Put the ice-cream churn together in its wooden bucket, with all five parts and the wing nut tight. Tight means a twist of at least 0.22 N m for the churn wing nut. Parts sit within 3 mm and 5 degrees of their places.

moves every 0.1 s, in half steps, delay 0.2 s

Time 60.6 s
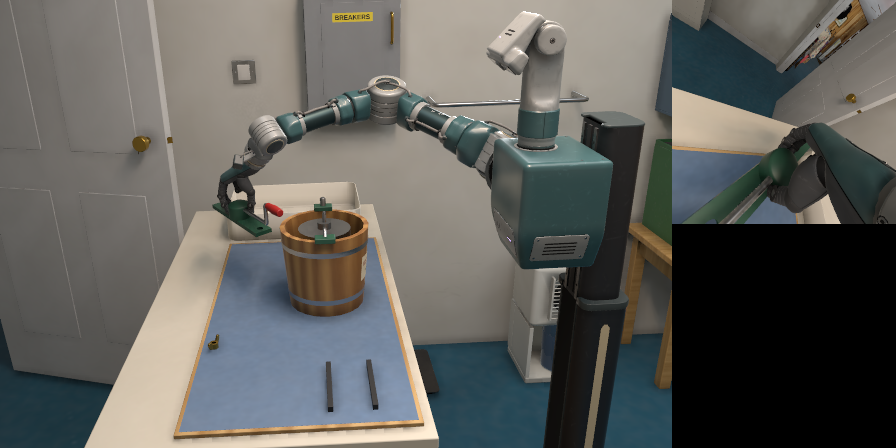C523 R433638616505599511410500543047t515516625i525578625m507578625r490542556l478541551e528578638

R522412486500460500500e527482516
R522414486500460500500e524484514
R522414483498460500500e520486511
R525416481498460498500e517490508
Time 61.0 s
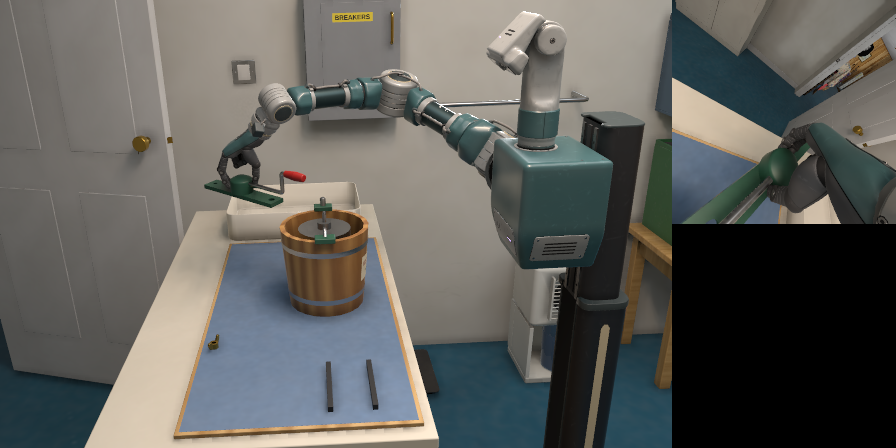C523 R436621614502599512401500515047t515516625i525578625m507578625r490542556l478541551e535575643

R527416481498460498500e514486503
R531418480498458498500e512488503
R532416478498458500500e508488500
R534418477500460500500e505488497
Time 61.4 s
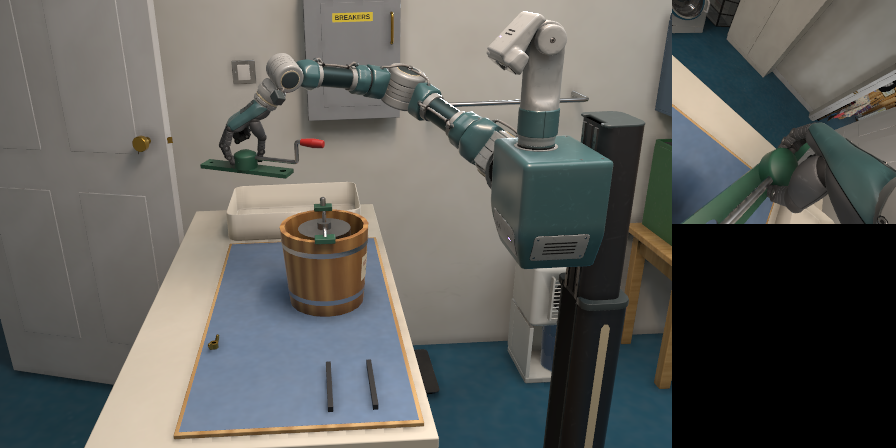C523 R441604611499599511401501487047t515516625i525578625m507578625r490542556l478541551e539572644

R536420475500460500500e501486494
R539422474500460498500e498484489
R541424472498460498500e499482487
R544428469498460498500e499482487
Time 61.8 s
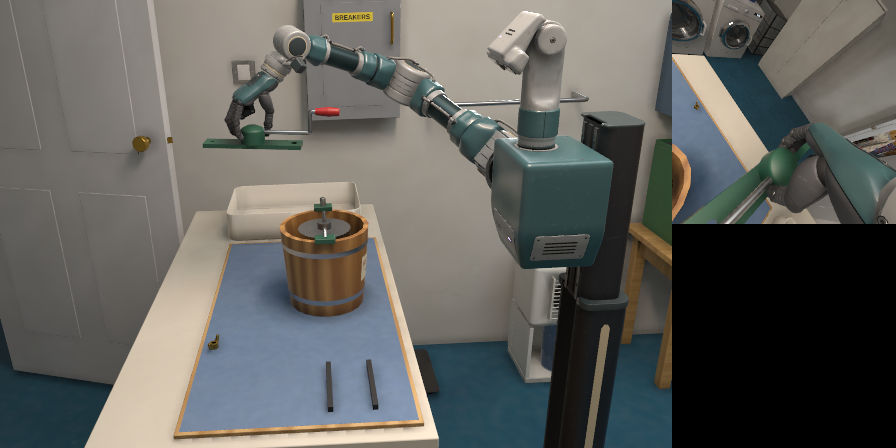C523 R447588607495599510409500459047t515516625i525578625m507578625r490542556l478541551e540569644

R548432468500460498500e499484487
R553436465500460498500e499484487
R558442460500460498500e500488490
R563452457500460498500e501490494
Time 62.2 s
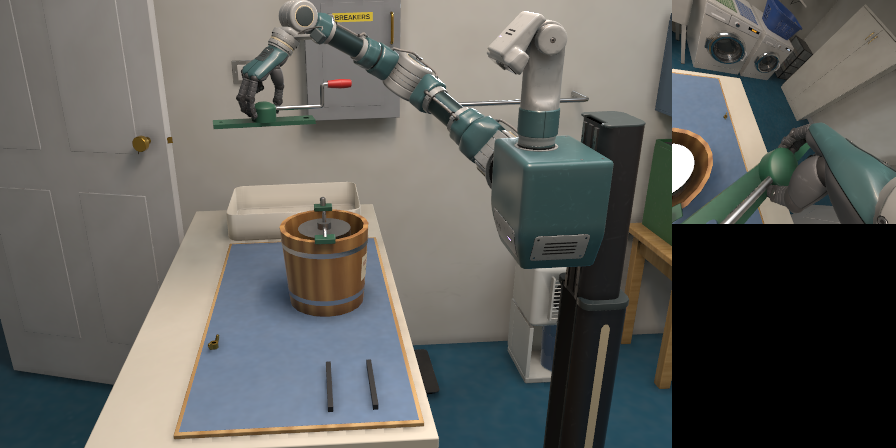C523 R455574601493599508424500435047t515516625i525578625m507578625r490542556l478541551e541565642

R567472456500460498500e506496501
R570490454500460498500
R567516458498460498500
R560536460498460498500
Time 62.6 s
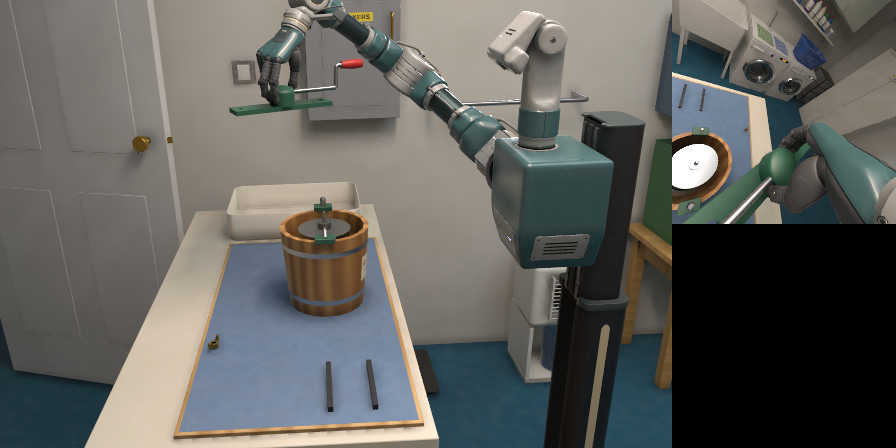C523 R467566593491599506446500416047t515516625i525578625m507578625r490542556l478541551e541563642

R548556468500460498500
R541566472500460498500
R532574477501460496500e500538518
R527576481500460498500e498536516
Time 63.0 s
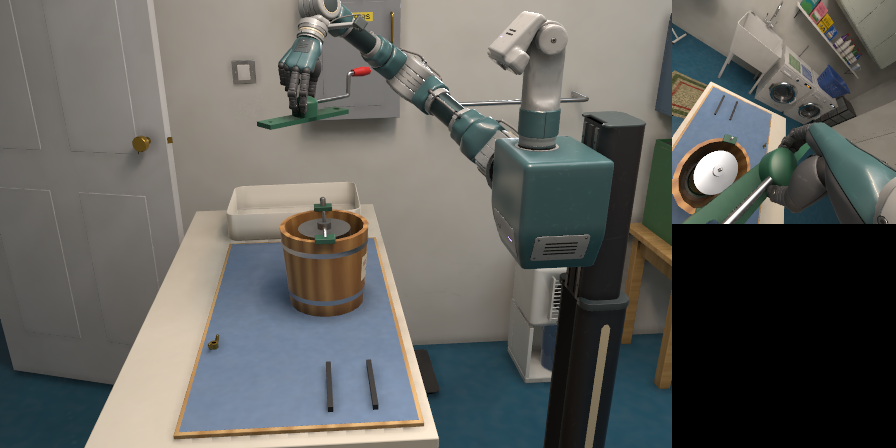C523 R479572586490599503472500404047t515516625i525578625m507578625r490542556l478541551e543568646

R522578484500460498500e495536511
R519578488500460498500e492538508
R514580491500460498500e490534506
R512580492500460498500e487532503
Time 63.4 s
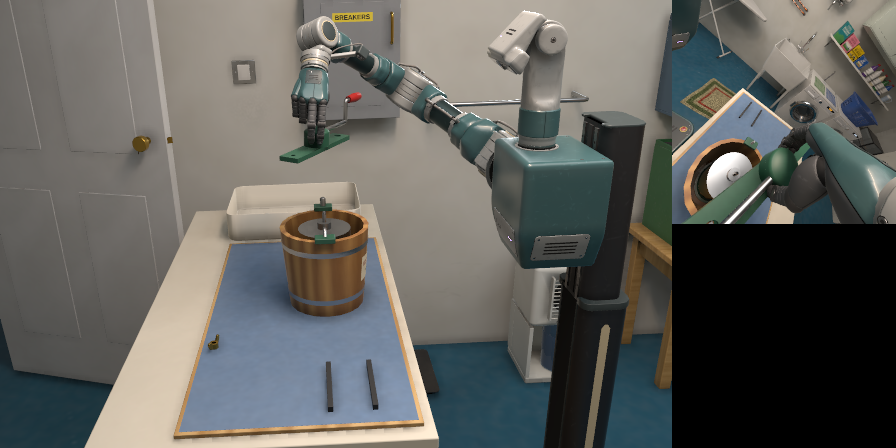C523 R484588582491600500500500400047t515516625i525578625m507578625r490542556l478541551e543576649

R510580494502460498500e485534501
R507578495502460498500e482530496
R505570497502464498500e483526494
R503556497500472500500e487518495
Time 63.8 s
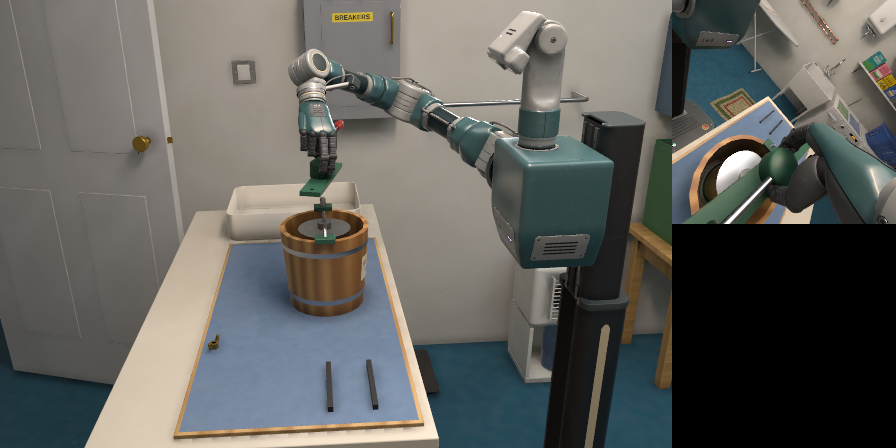C523 R486606581492600498528500404047t515516625i525578625m507578625r490542556l478541551e540583650

R503532497500484500500
R505512497
R505498497502498500500
hold
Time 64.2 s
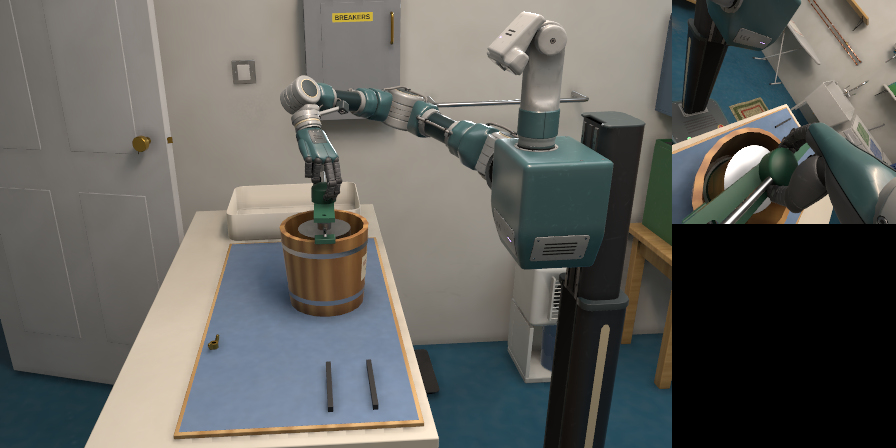C523 R486618580493600496547500412047t515516625i525578625m507578625r490542556l478541551e538587649

R502494498
hold
R502496498502500498500
R498498498503500497500
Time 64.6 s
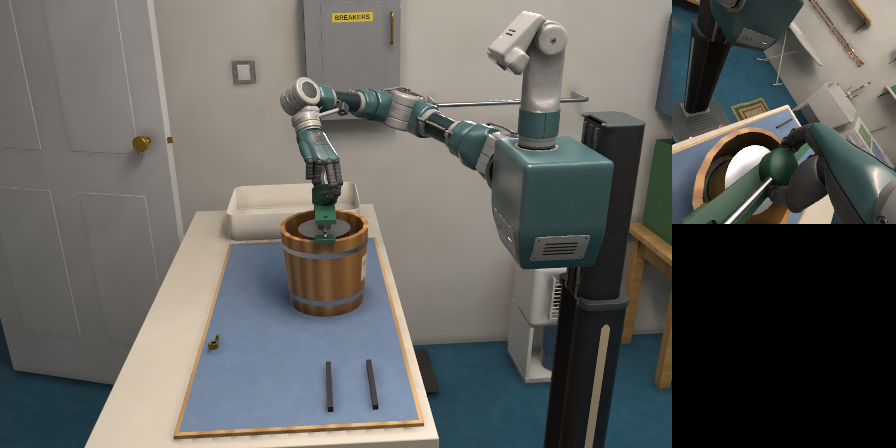C523 R487619580492600496547500412047t515516625i525578625m507578625r490542556l478541551e538587649

R497502497505500495500
R495504497506502493500
R497504497506502493500
R500504498
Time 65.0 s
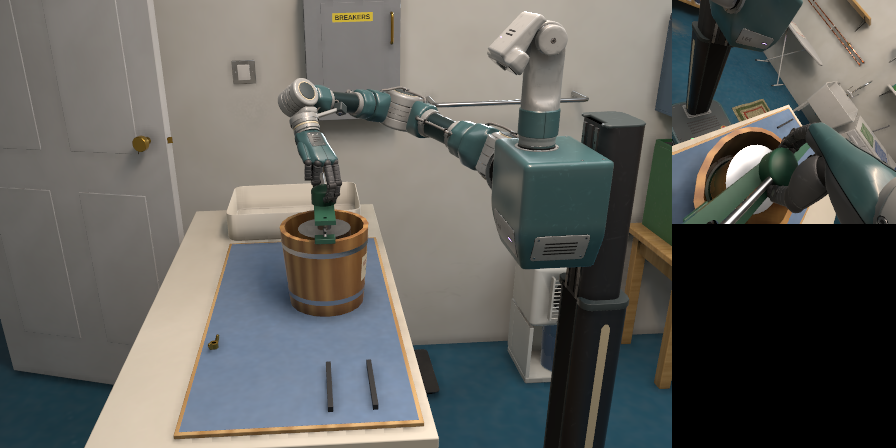C523 R486619581495600498548501412047t515516625i525578625m507578625r490542556l478541551e536587648

R502506498503500497500
R502506498
R503506497
R503506497
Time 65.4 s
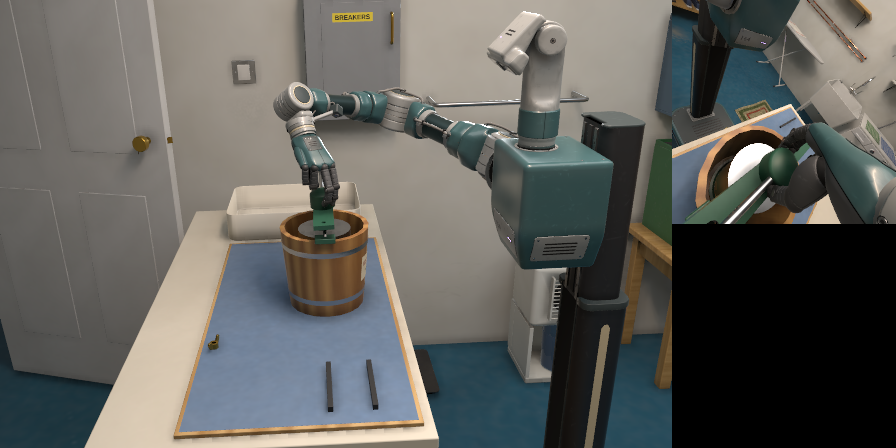C523 R486621581498600500547501412047t515516625i525578625m507578625r490542556l478541551e535588647

R503506497
R502506498
R502506498
R502506498t503544484i496476494m500479493r499501500
